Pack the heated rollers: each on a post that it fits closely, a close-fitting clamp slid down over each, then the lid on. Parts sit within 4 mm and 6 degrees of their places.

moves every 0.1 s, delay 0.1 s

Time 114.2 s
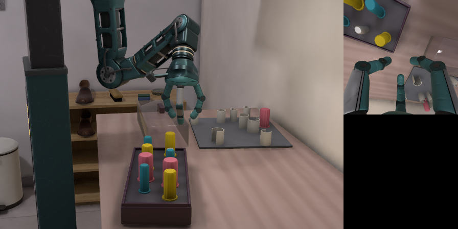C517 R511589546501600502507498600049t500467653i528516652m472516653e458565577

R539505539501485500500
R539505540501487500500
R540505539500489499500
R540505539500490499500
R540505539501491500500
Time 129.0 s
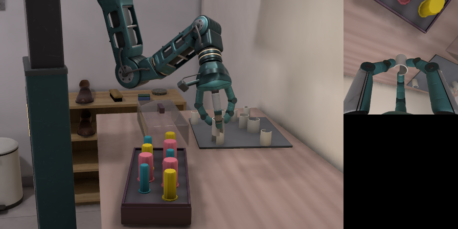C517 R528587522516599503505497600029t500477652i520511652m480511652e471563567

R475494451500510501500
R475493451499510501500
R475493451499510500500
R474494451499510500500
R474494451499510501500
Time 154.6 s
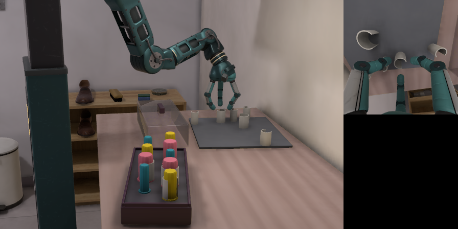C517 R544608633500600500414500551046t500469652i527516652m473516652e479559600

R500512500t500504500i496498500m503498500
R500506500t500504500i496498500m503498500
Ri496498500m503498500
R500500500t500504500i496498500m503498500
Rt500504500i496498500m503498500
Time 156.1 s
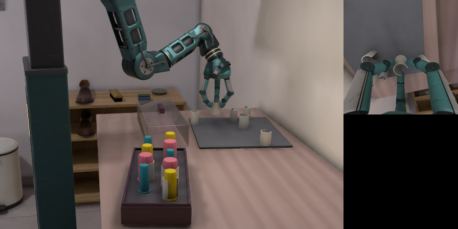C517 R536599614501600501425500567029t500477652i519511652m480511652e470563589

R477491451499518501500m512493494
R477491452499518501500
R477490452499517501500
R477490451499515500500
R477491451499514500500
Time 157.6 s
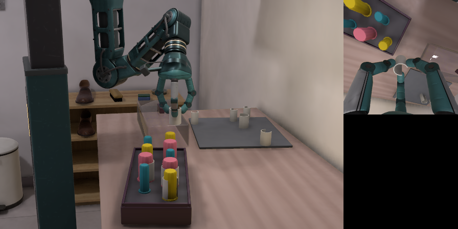C517 R500583536501600501511499599028t500478652i519511652m480511652e456566577

R478491451499518501500
R479492453499517501500
R480494455499517501500
R482499460499517501500
R486505467499516500500
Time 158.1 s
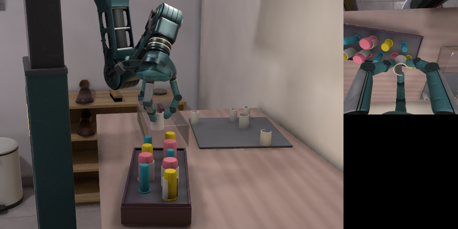C517 R488580511500600501542499591028t500478652i519511652m480511652e464564565

R491511478499511500500
R495513488499506501500t500508497i490493495m509494496
R498509496499503501500t500507497i491494496m508495496
R500503499t500506498i492494497m507495497
Ri492494497m507495497
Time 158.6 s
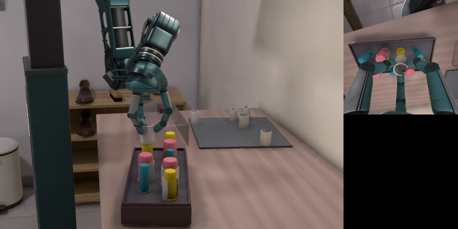C517 R485584503500600500556500583029t500477652i519511652m480511652e464564563

Ri492494497m508495497
R500501500i492494496
R499503500i492494496
R499506499501500501500i492494496
R500511499i492494496m508495496
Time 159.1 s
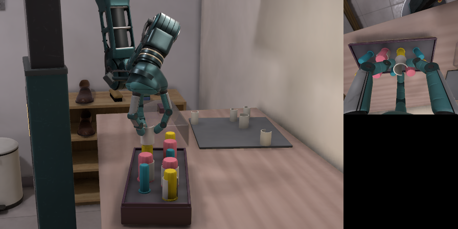C517 R484585503500600500555500583029t500477652i519511652m480512652e464564563

R500515500i492494496
R500520501i492494496
R500524500t500507497i492494496m507495497
R500525500i492493496m508494497
R500524500i492493496m508494497
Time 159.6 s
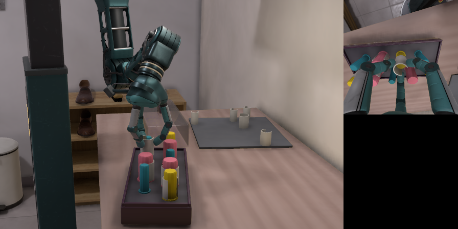C517 R485595502499600501555500583029t500477652i519511652m480511652e461565567

R500519500i492494497m507495497
R500513500i492493496m508495496
Ri492493496m508494496
Ri492493496m507495497
R500502500t500508497i491493495m509494496
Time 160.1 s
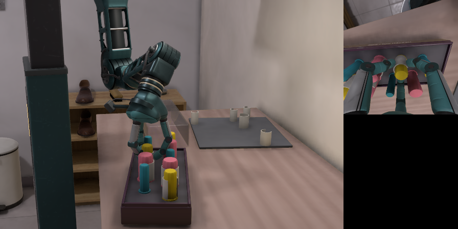C517 R484602502499600501555500583029t500477652i519511652m480511651e460565569

Rt500509497i489492495m510493496
Rt500507497i491493496m508494496
R500501500t500502499i497498499m503498499
R500500500t500499500i501500500m499500500
Rt500499500i501501500m499501500
R500498500t500498500i502501500m498501500
R500490500t500497500i502501500m498501500
R500479501t500496500i503502500m496502500
R502466503i504502500
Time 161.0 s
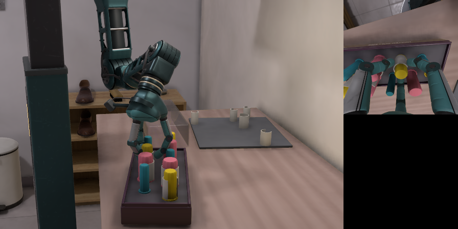C517 R484599502499600501555500583035t500474652i522513652m478513652e461565568

R505460508500499500500t500497500
R513468522500494500500
R520481536500488500500t500498501m499501501
R524493543500484500500
R524501545501482500500i501500500
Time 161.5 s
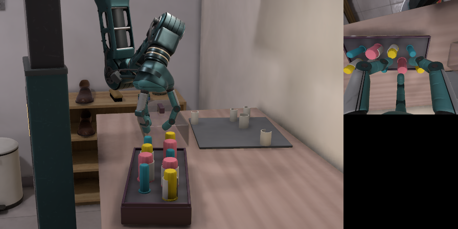C517 R491584514499600499545501589043t500470652i525515652m474515652e462565570

R525506545501481500500
R526508545501481500500
R526508545501482499500
R525508545501482499500
R525509545501482499500
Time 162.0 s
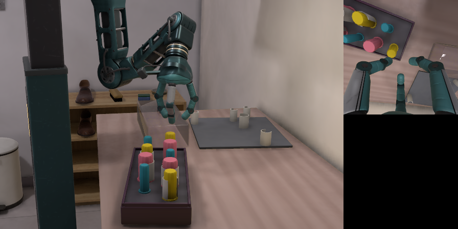C517 R504587538499600499512501599044t500469653i526515652m474515653e455566578

R526509544501482499500
R526508545501482500500
R527508547501482500500
R527509547501483499500
R528509547501483499500
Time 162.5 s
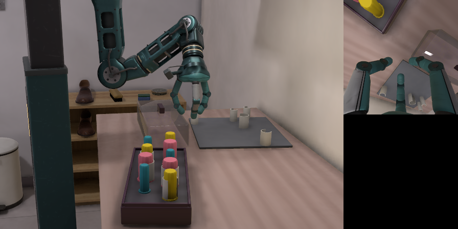C517 R517591563499600499479501598044t500469653i526515652m474515653e457565578

R528509548501483499500
R528508548501482499500
R527508547501482500500
R527509547501482500500
R527509547501481500500
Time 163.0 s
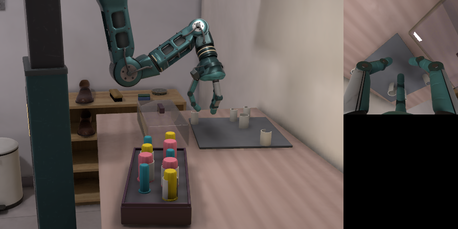C517 R531595589499600499449501586044t500469653i526515652m474515653e467564584

R527508547501481499500
R527508547501482499500
R527508547501482500500
R527508547501481500500
R527508547501481499500
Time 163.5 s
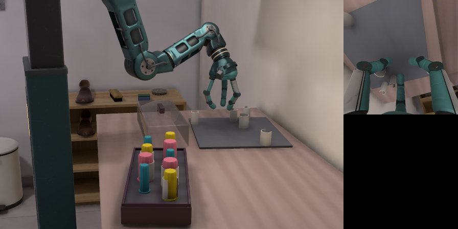C517 R545600615499600499422500563044t500469653i526515652m474515653e479560594

R525508544501483499500
R522508539501485499500
R516510528501490500500
R510510516
R505506507
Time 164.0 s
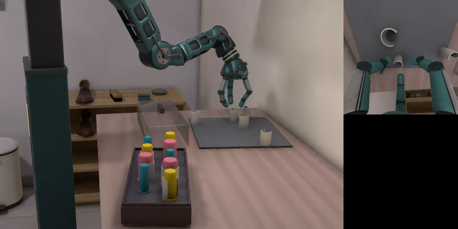C517 R556605635499600499409500541044t500469653i526515652m474515653e488554604

R501502501501500499500
hold
hold
R500507500t500504500i498499500m503498500
R500513500500501500500t500506500i496498500m505497500
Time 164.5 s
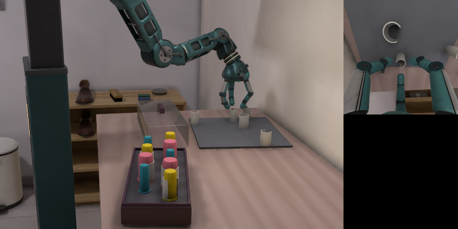C517 R557606636500600500409500541044t500470653i526515652m474515653e488554603

R500514500t500506500
R500512500t500506500i496498500m505497500
R500507500t500506500i496498500m505497500
Rt500506500i496498500m505497500
R500500500t500506500i496498501m505497500
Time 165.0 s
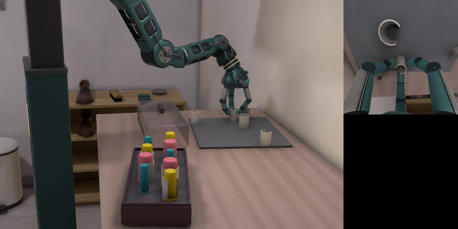C517 R557612636500600500409500542028t500479653i521512652m481511653e488554603

Rt500506499i496498500m505497499
Rt500502499i499499499m503499499
R499499499t500506497i493496496m508496496
R499493498t500509495i488493494m513493493
R498486495t500512494i486492493m515491492
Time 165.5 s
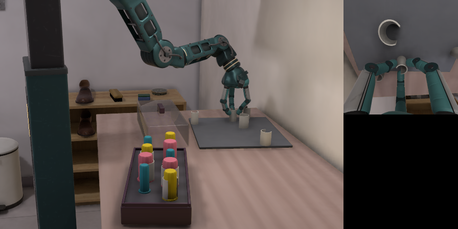C517 R556611635500600500409500541023t500482653i519511652m483510653e487555603

R492482482500503500500
R485481467500507500500
R480484456500511500500
R478488451500514500500
R477490450500515500500
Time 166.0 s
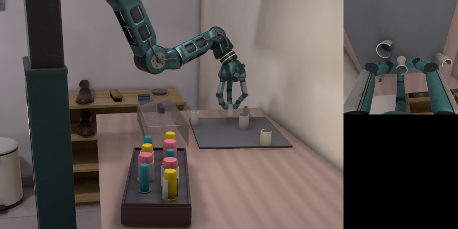C517 R550603620501600500415500552022t500483652i518511652m483510653e479560593

R477490450500515501500
R477491450499515501500
R477491449499515501500
R477491449499515500500
R477491450499515500500
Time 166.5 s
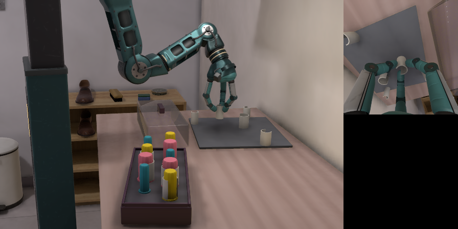C517 R538597592501600501433500574022t500483652i518511652m483510653e467564583

R477491450500515501500
R478490450500515501500
R478490450499515500500
R478491449499515500500
R477491449499515501500
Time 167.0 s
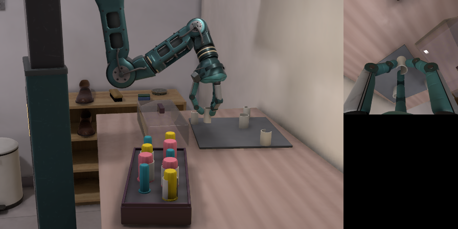C517 R526592565501600501456500590022t500483652i518511652m483510653e459565578

R477490449499515501500
R478490450499515500500
R478491449499516500500
R478491449499516501500
R478490449499515501500
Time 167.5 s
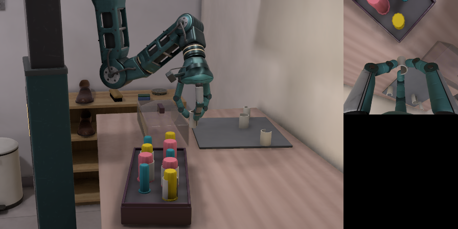C517 R513587537501600501484499599022t500483652i518511652m483510653e460565575

R478490448499514501500
R478490448499515500500
R479490448499515500500
R478490448499515501500t500510496i487493494m515492492
R478490448499515501500
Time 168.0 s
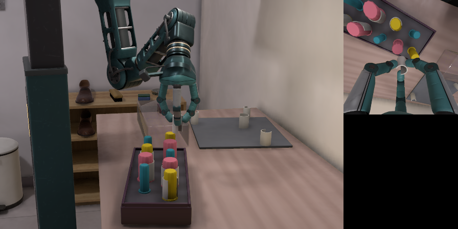C517 R501581510501600501512499599022t500483652i518511652m483510653e467563563

R478491448499515500500
R478492448499515500500
R478495449499515501500
R479502452499514501500
R481510458499511500500
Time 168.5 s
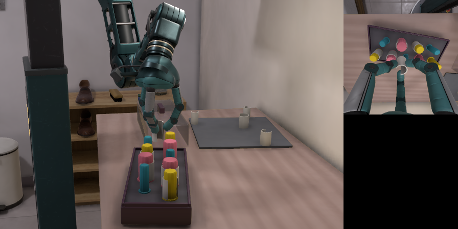C517 R490578482500600501540499592022t500483652i518510652m483510652e471557545

R488515472499507500500
R495516487
R499511496
hold
hold
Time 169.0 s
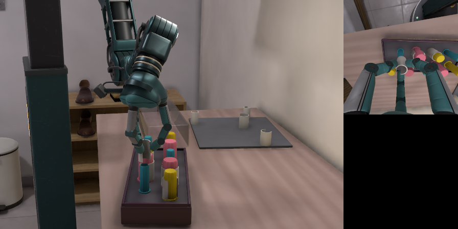C517 R485584472500600500547500588022t500483652i518510652m483510652e470556542

hold
R500503499
R499506499499499500500
R499511499
R499515500
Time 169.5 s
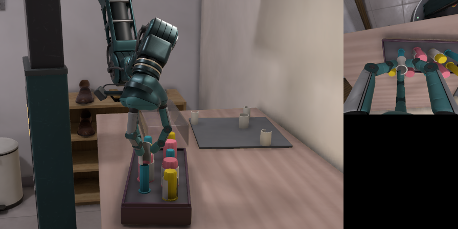C517 R485586471500600499546501589022t500483652i518510652m483510652e469557543

R500520500
R500525500
R500526500
R500524500
R500519500
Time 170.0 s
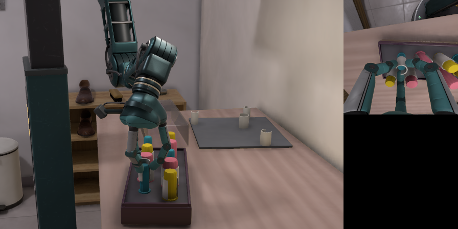C517 R485598471500600499546500589022t500483652i518511652m484509652e468558546

R500513501
R500507500
hold
hold
R500501500t500508497i490495496m511494495
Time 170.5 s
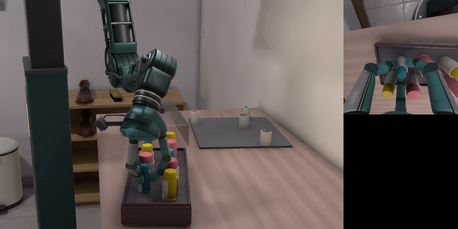C517 R485602471500600499546501589022t500483652i518511652m484509652e467559547

Rt500503499i496498499m504498499
R500500500t500499500i501500500m499500500
R500498500t500499500i501501500
R501491500t500498500i502501500m499501500
R501480501t500498500i502501500m498501500
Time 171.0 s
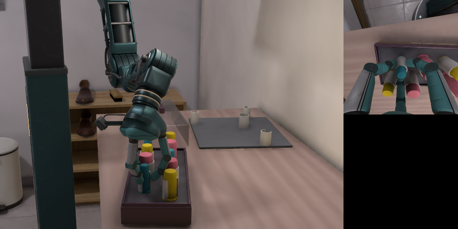C517 R485602472500600499546501589026t500481653i520511652m482510653e467559547

R504469507t500493500i505503500m495503500
R508465516500499500500t500491500i507504500m493504500
R515475530500494500500i505503500
R522489542501490501500i501501500
R525498548501488501500
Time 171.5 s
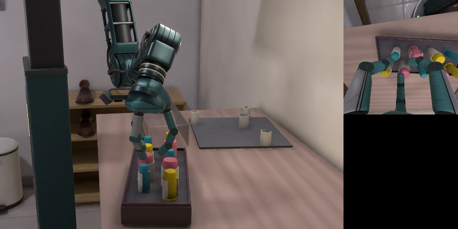C517 R490588481500600498541501591042t500471653i526515652m475514653e469560552

R525502548501488500500
R525504548501488499500
R525505548501488500500
R524505548501487500500
R525505548501487500500
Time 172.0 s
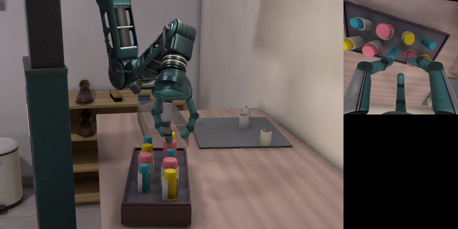C517 R503589507500600499520501598042t500471653i525515652m474515653e465564567

R525505548501488499500
R525505548501488499500
R525504547500488500500
R525504547501488500500
R525504548501488500500
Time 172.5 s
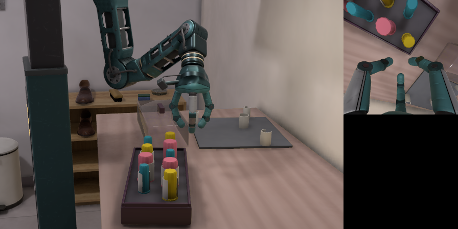C517 R516591534500600498496502600042t500471653i525515652m474515653e462565575

R525504548501488499500
R525505548501488499500
R525505547501488500500
R525504547501487500500
R526504547501487500500
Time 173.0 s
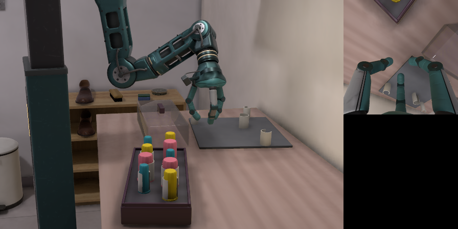C517 R528594560500600499474501596042t500471653i525515652m474515653e465565578

R526504548501488500500
R526504548501488500500
R525504548501488500500
R525504548501488499500
R525504547501488499500
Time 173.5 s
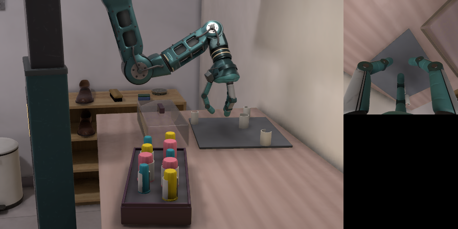C517 R542596586500600499452501588042t500471653i525515652m474515653e476562585

R525504548501488500500
R525504548501488500500
R525504547501488500500
R525504547501487500500
R524504547501487499500
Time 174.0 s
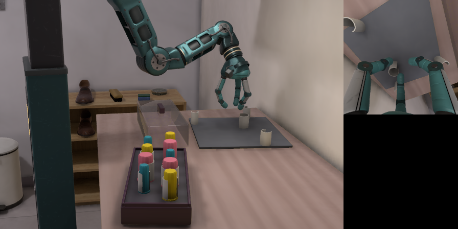C517 R555598612499600499433500575042t500471653i525515652m474515653e488556597

R524503548500488499500
R524504547500488499500
R523507544501489500500
R520510539501491500500
R514513526501495499500
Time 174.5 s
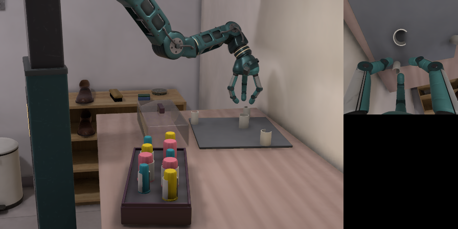C517 R567601638499600499419500558042t500471653i525515652m474515653e500544611

R507514513501498499500
R503509504
hold
hold
hold
